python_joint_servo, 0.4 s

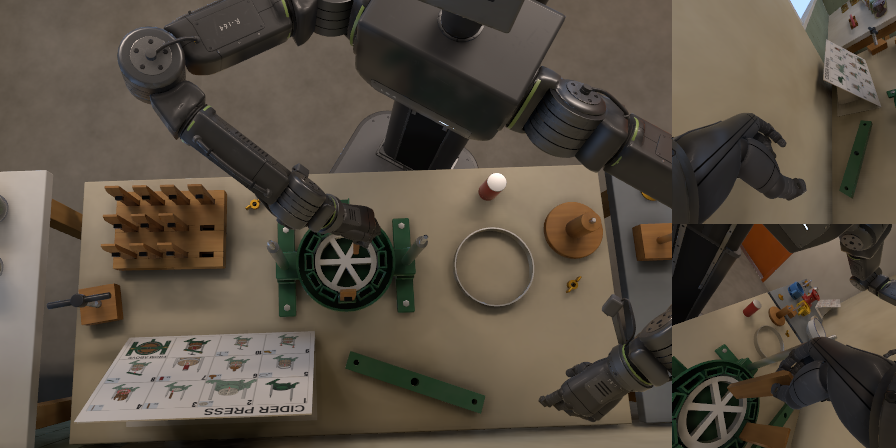R joints 103 35 -108 122 116 -43 -57, 355 5 1010, 18 11 -98, -58 81 -2, 7, tips 14 33 103, 19 53 104, 3 51 103, -9 33 55, -18 33 50. L joints 124 98 -102 116 96 -68 1, 432 400 1141, 10 -4 -99, -93 34 -11, 32, tips 13 -9 104, 13 -70 106, 5 -36 62, -9 -34 56, -18 -32 50. Torso joints 748. Base. Camera 550 77 2048, -18 -11 -98, -50 87 0
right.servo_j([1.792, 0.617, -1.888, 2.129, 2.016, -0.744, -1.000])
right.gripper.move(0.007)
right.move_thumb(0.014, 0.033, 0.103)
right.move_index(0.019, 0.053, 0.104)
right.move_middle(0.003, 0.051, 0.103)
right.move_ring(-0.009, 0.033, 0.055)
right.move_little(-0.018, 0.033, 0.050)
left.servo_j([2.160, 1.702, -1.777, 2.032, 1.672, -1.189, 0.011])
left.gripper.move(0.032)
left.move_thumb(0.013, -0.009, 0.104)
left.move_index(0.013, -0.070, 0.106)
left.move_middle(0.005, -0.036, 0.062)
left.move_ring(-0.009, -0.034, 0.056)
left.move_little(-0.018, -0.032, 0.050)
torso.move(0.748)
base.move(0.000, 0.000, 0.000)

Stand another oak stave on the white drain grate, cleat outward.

right.servo_j([1.724, 0.380, -1.941, 2.031, 1.881, -0.604, -0.857])
right.gripper.move(0.000)
right.move_thumb(0.015, 0.042, 0.100)
right.move_index(0.018, 0.048, 0.103)
right.move_middle(0.003, 0.048, 0.101)
left.servo_j([2.158, 1.705, -1.779, 2.035, 1.672, -1.184, 0.010])
left.move_thumb(0.013, -0.009, 0.105)
left.move_middle(0.005, -0.037, 0.062)
left.move_ring(-0.009, -0.034, 0.055)
torso.move(0.749)
